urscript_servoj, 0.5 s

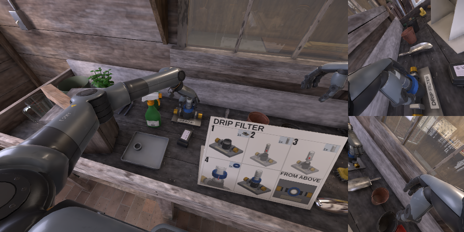R joints 53 77 -35 95 85 -68 7, 654 -348 324, 1 0 -100, 93 37 1, 55, tips 17 11 124, 27 83 125, 6 83 125, -16 83 121. L joints 65 38 -62 62 99 -54 -42, 699 104 91, 1 -1 -100, -39 92 -1, 53, tips 17 -13 124, 27 -82 125, 6 -82 125, -15 -73 121. Torso joints 735. Base. Head 16 47. Camera 127 22 629, 66 19 -73, 28 -96 0
servoj([0.9219, 1.3501, -0.6055, 1.6551, 1.4833, -1.1814, 0.1161]) # right
rq_move(108) # right
set_thumb([0.017, 0.011, 0.124]) # right
set_index([0.027, 0.083, 0.125]) # right
set_middle([0.006, 0.083, 0.125]) # right
set_ring([-0.016, 0.083, 0.121]) # right
servoj([1.1277, 0.6669, -1.0814, 1.0900, 1.7228, -0.9393, -0.7260]) # left
rq_move(115) # left
set_thumb([0.017, -0.013, 0.124]) # left
set_index([0.027, -0.082, 0.125]) # left
set_middle([0.006, -0.082, 0.125]) # left
set_ring([-0.015, -0.073, 0.121]) # left
set_torso([0.735])
set_base([0.000, 0.000, 0.0000])
set_head([0.2789, 0.8203])

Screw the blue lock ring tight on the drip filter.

servoj([0.9223, 1.3498, -0.6057, 1.6538, 1.4837, -1.1817, 0.1152]) # right
rq_move(107) # right
set_index([0.026, 0.083, 0.125]) # right
servoj([1.0796, 0.7848, -1.2012, 1.3837, 1.2486, -0.7446, 0.1436]) # left
rq_move(60) # left
set_thumb([0.017, -0.002, 0.124]) # left
set_index([0.028, -0.092, 0.125]) # left
set_middle([0.006, -0.092, 0.124]) # left
set_ring([-0.016, -0.090, 0.121]) # left
set_base([0.000, 0.000, -0.0003])
